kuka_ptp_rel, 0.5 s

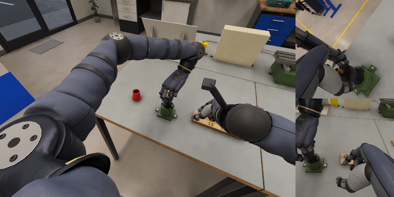R joints 82 20 -86 120 43 -80 118, 457 92 1062, 0 50 -87, 100 -8 -5, 19, tips 15 23 124, 15 70 125, 7 43 74, -10 40 66, -21 39 60. L joints 93 31 -105 68 113 -112 -154, 523 252 997, 0 0 -100, 98 -20 0, 44, tips 15 -15 125, 24 -74 126, 4 -74 125, -10 -43 56, -22 -42 51. Torso joints 744. Base. Camera 113 51 1456, 53 43 -73, 62 -78 0

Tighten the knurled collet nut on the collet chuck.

R: GRIP(18.7)
L: PTP_REL {A1 3.85, A2 -0.04, A3 -2.57, A4 0.60, A5 3.17, A6 -0.69, A7 0.00}
L: GRIP(72.2)
L: SET_thumb({thumb_x -0.3, thumb_y 10.5, thumb_z 0.0})
L: SET_index({index_x 0.0, index_y -13.7, index_z 0.0})
L: SET_middle({middle_x 1.7, middle_y -14.5, middle_z 0.0})
L: SET_ring({ring_x 0.0, ring_y 1.2, ring_z 4.3})
L: SET_little({little_x 0.4, little_y 1.0, little_z 5.9})
